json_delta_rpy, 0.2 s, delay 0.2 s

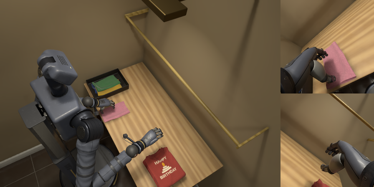R 426 -339 1021, 64 2 -77, 77 3 64, 45, tips 15 17 125, 21 76 125, 4 77 125, -13 78 122, -28 80 109. L 331 88 862, 13 -3 -99, -98 16 -13, 78, tips 15 -1 124, 21 -94 125, 4 -94 125, -13 -93 122, -28 -95 107. Base. Camera -48 -697 2248, 39 44 -81, 78 -62 4

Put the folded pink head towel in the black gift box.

{"left": {"position": {"x": -13.4, "y": 3.3, "z": -3.5}, "rotation": {"roll": -0.2, "pitch": -3.2, "yaw": 0.1}, "grip": 0.66, "thumb": {"thumb_x": 0.0, "thumb_y": -1.7, "thumb_z": 0.2}, "index": {"index_x": 0.0, "index_y": 2.3, "index_z": 0.2}, "middle": {"middle_x": 0.0, "middle_y": 3.0, "middle_z": 0.1}, "ring": {"ring_x": 0.0, "ring_y": 3.2, "ring_z": 0.0}, "little": {"little_x": -0.6, "little_y": 2.4, "little_z": 0.1}}}
